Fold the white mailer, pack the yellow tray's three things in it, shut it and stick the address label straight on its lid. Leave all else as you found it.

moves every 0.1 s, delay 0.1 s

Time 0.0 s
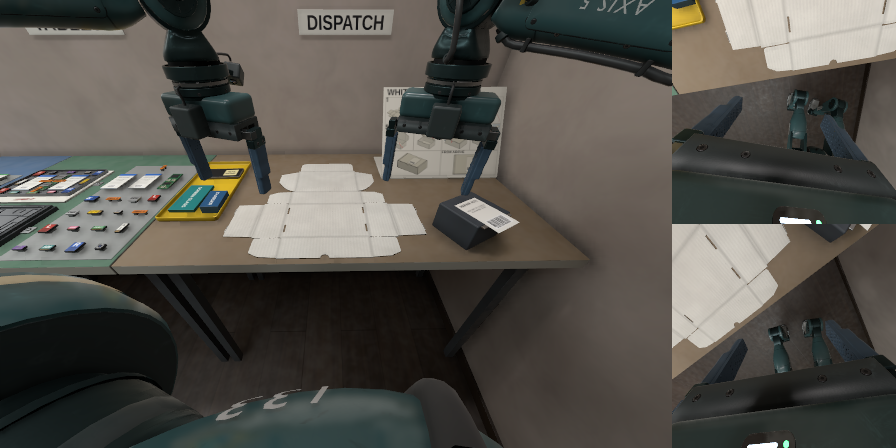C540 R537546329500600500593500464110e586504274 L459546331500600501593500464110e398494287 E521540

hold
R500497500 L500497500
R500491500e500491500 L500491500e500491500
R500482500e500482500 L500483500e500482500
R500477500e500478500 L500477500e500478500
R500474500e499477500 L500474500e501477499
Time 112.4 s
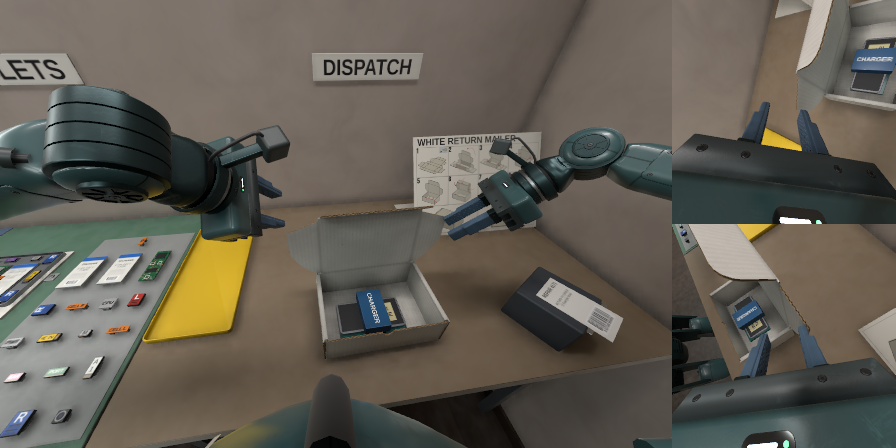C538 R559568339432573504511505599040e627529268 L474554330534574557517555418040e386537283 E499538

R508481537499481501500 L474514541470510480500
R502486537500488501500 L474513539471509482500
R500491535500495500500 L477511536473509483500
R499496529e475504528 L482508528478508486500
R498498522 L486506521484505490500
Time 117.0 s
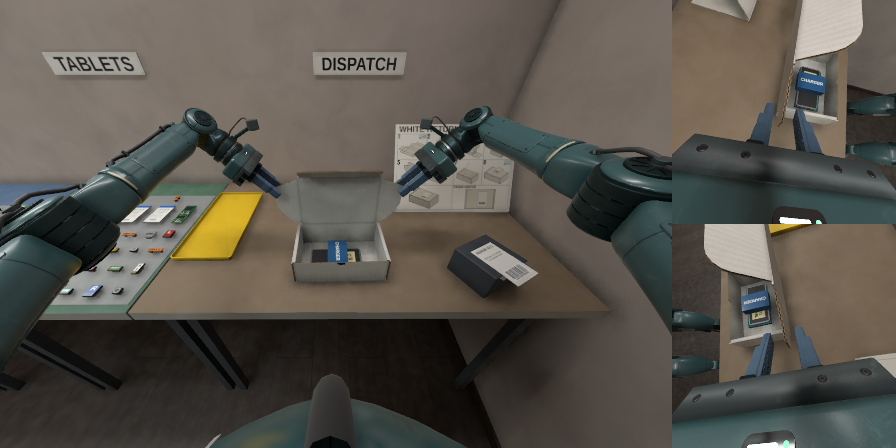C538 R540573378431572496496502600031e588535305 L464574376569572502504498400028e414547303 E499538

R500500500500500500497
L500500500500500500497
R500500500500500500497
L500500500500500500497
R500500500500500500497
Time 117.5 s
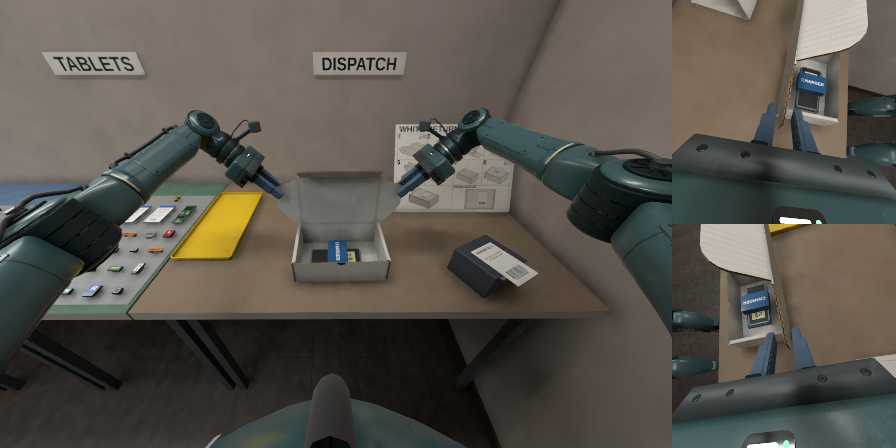C538 R540574378431572496496502600022e588535305 L465574376569572502504498400022e415548303 E499538

L499500500500500500497
R500500500500500500497
L500500500500500500497
R500500500500500500497
L500500500500500500497
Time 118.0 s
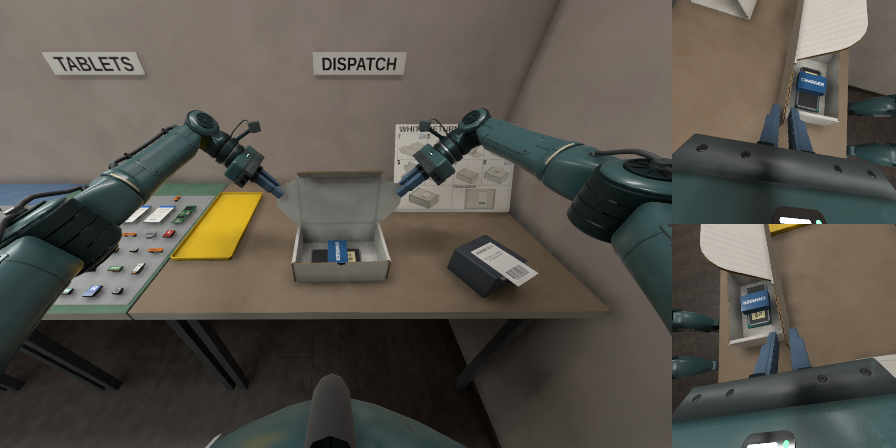C538 R540574378431572496496502600013e588535305 L465574376569572502504498400013e414548303 E499538

R500500500500500500497 L500500500
L500500500500500500497
R500500500500500500497
L500500500500500500497
R500500500500500500497
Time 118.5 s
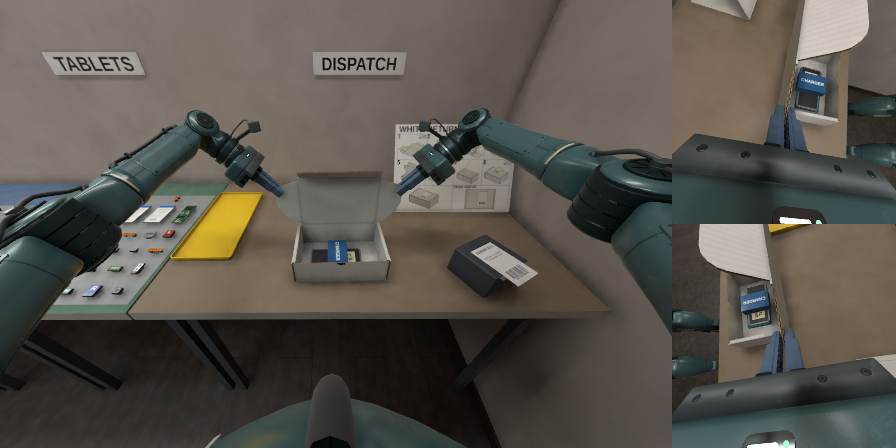C538 R540574378431572496496502600004e588535305 L465574376569572502504498400003e414548303 E499538

hold
hold
R500500500500501500500 L500500500500499500500
R500500497500509500500 L500500497500491500507e480503491
R500500494501517500507 L501500494500483500500
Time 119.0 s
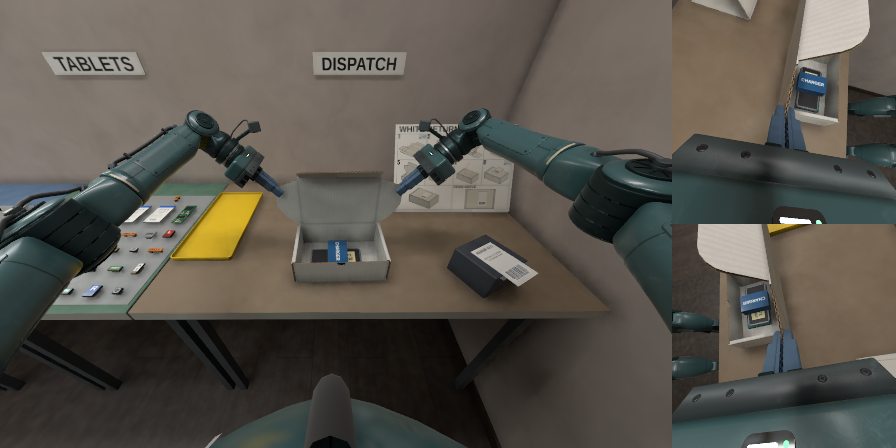C538 R540574377431572500502502600002e592535303 L465574376569572505509498400002e411548301 E499538

R499500491501521499500 L502500491501479501500
R498500490501524500500 L502500490501475501507
R497500489501527500507 L504500488501473500500
R496501488502528500500e524482476 L505501488501473500500
R495501489502527500500e515476480 L506501489501474500500
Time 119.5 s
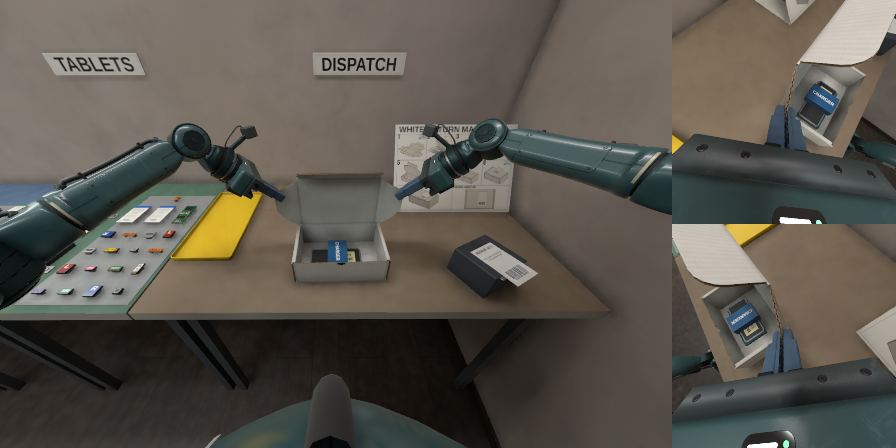C538 R539574372439572533547499588002e612529289 L466574371558571538554502416002e393551289 E499538

R494501491502525501500e506473486 L506501490501476500500
R494501492502523501500 L506502491501478499500
R494501493502520501507 L506502492502480499500
R495502494502518501500e491479499 L506502494502482499500
R495502494502518501500e495492501 L506502494502483499500
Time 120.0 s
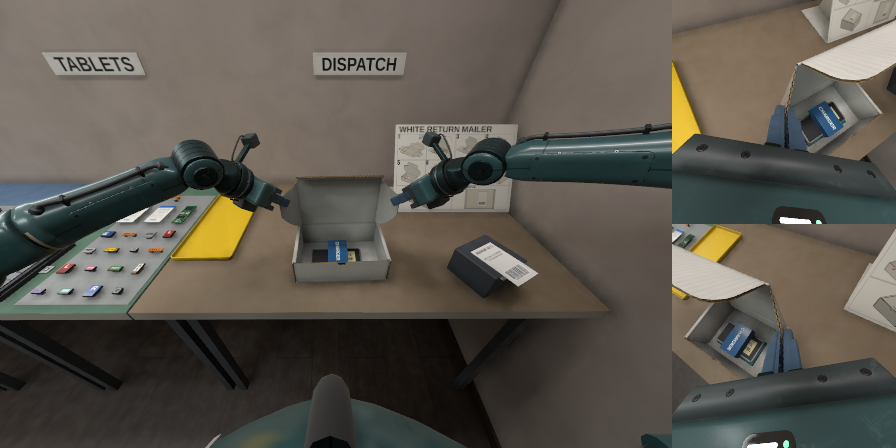C538 R536574367455569557576496565002e612516284 L469575366540569561581504442002e390549286 E499538

R494503493502520501500e498508506 L507503494502481498500
R492504493504524502500e495515512 L509503493503476498500
R491504493505527503500 L510504493505473497500
R490504494505528504500 L511504494506473496500
R490504495506528505500 L511504495506473495500e533509521
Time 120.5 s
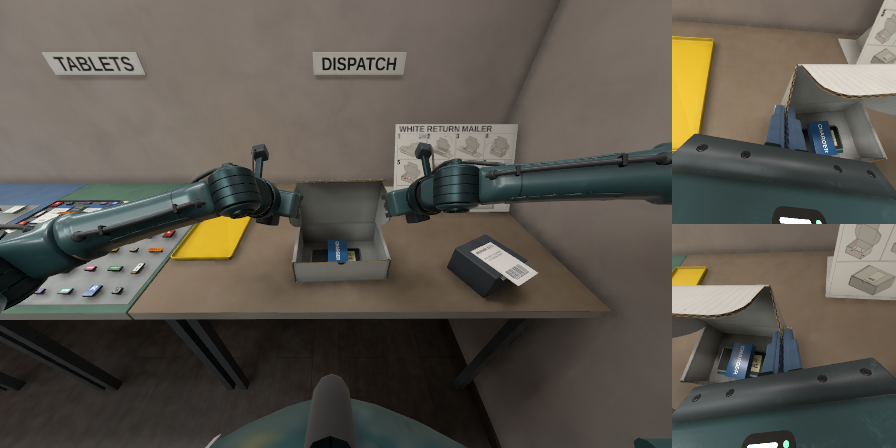C538 R531575362484561578597497522003e606519291 L474576362509560579599503487003e400553294 E499538

R490505495507528505500 L511505495506473494500e536510520
R493506495508522504500 L509507494508480495500e529513513
R498508493511511502500 L504509493511491497500e512512503
R501510492513503501500 L501510492512498499500
R501511492513501500500 L500511491512500500500
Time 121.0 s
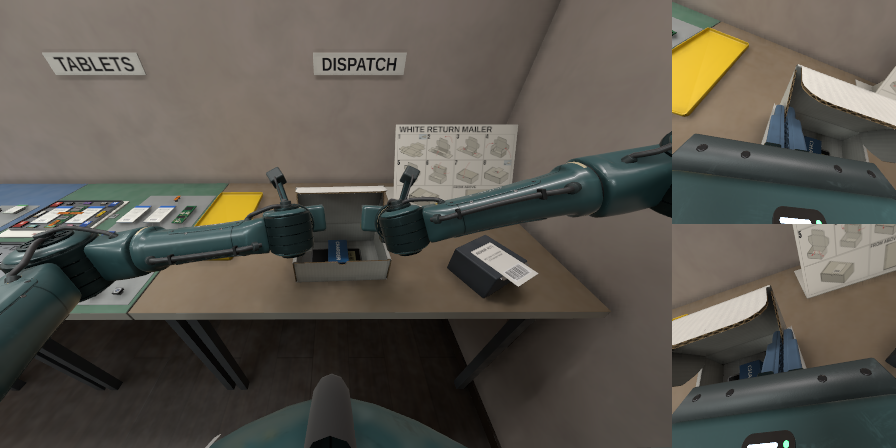C538 R528578359505546589600504493003e595523300 L478578358488546588599496515003e411558299 E499538

R502511492512500500500 L499512492512500500500
R502512493512499500500e496514505 L499513492512501501500
R502512494511499499500 L499512494510501501500
R501510495509500499500 L499511495508500500500
R501508497506501500500 L499509497506499499500
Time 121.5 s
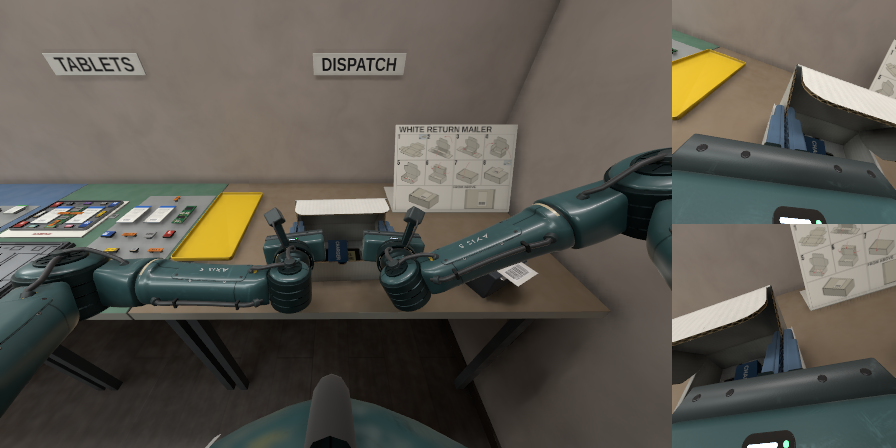C538 R529583354503521598600506496002e592533304 L478584353489521597599495512003e410566296 E499538

hold
L499503501499500500500
hold
hold
L500503502498499500517
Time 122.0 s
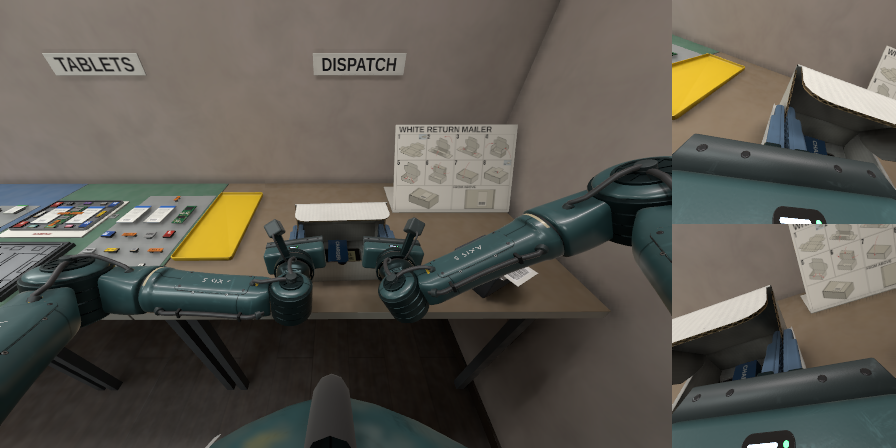C538 R529584354503518598600506496002e591534304 L478585353490518598599494512003e410567296 E499538

L500503502498498500500
L501500496
L502498488e502498502
L503496480
L500494476
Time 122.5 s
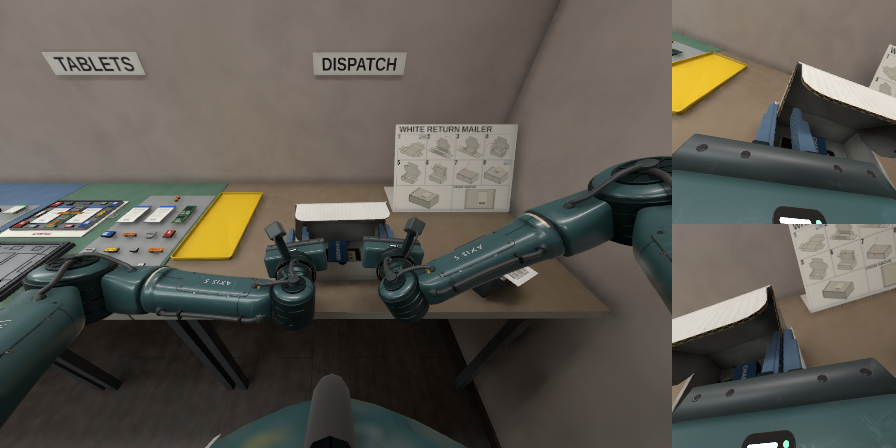C538 R529584353503518598600506496002e591534304 L479584348488519597599494514020e411567297 E499538

L483490481
L466485490499503503522e461483483
L470479499493516514500e447460476
L484476504487529525500e444446468
L495477506485534530500e454444466
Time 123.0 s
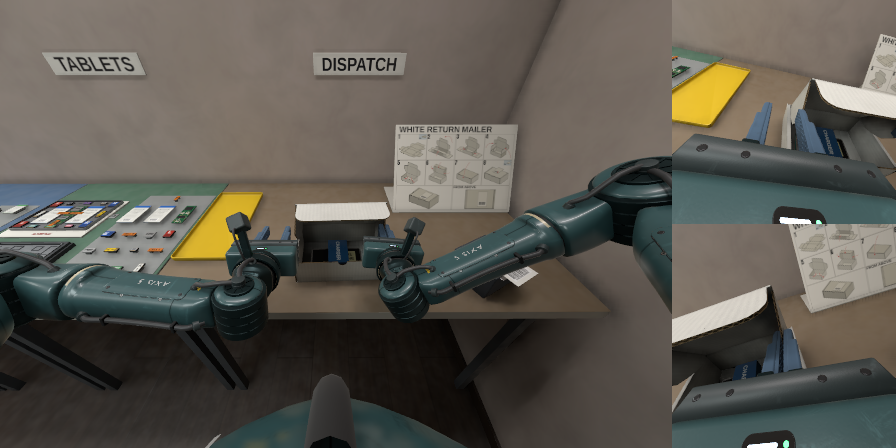C538 R529584354503519598600506496002e591534304 L468575343505529595598514490042e391552286 E499538

L500479506485534530500
L502482505485532528500
L502483503486530526500
L501484503486530525500
L502484503486530525500
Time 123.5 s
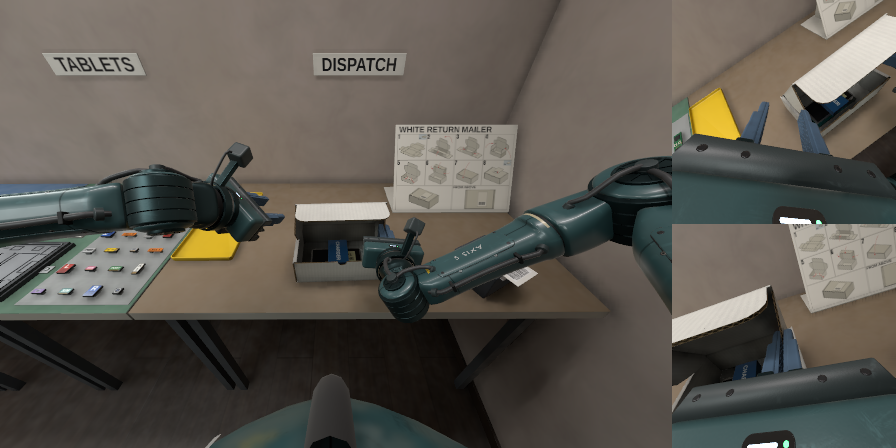C538 R529584354503519598600506496002e591534304 L467564346532563570558545432042e382529276 E499538

L505484503487529525500
L520487504488527523500
L537490505489524520500
L552497506493515512500e552480536
L558503506
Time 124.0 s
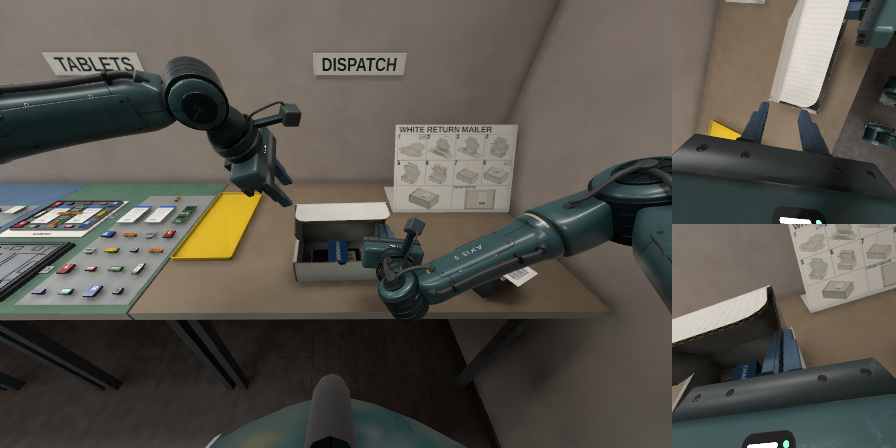C538 R529584353503519598600506496002e591534304 L479557349530586541507541409042e395518287 E499538

L554507506
L546509506
L530513505500500500500
L516518504
L506521503e505506504
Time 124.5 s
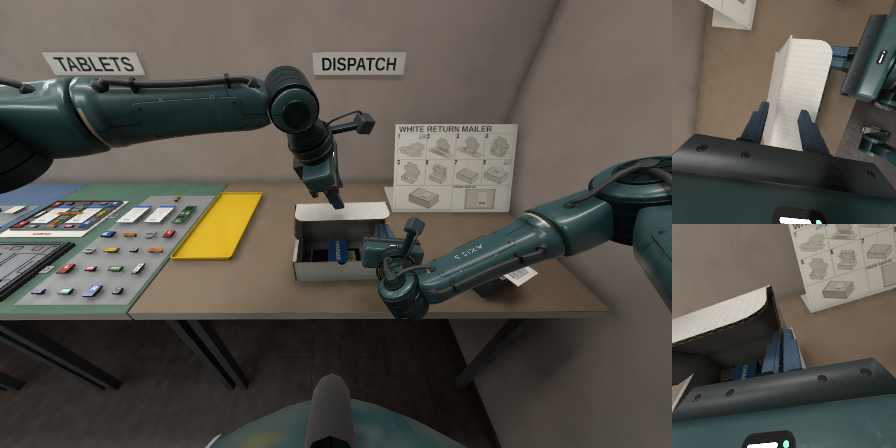C538 R529584353503519598600506496002e591534304 L503563352529587540504540409042e419516300 E499538

L501520503e500506502
L500513502
hold
L500502500
hold
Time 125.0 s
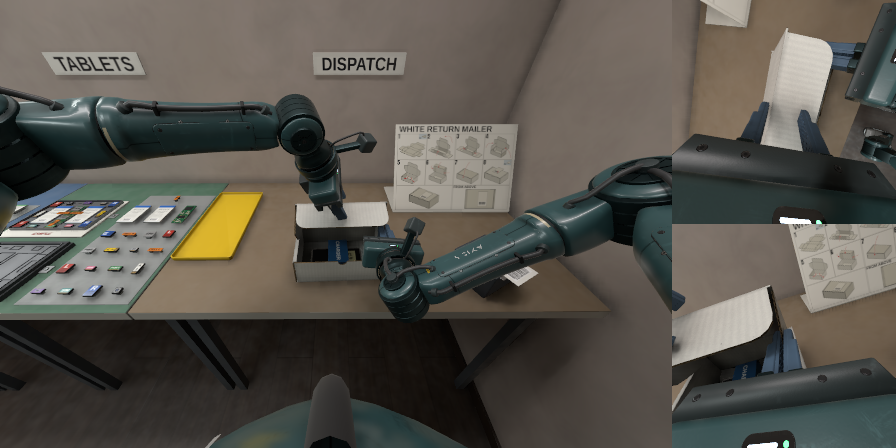C538 R529584353503518598600506496002e591534304 L504568353529587540504541409041e419518301 E499538

R501501501499500500518
R502501503
R502501505
R500499498
R499497488e501498500
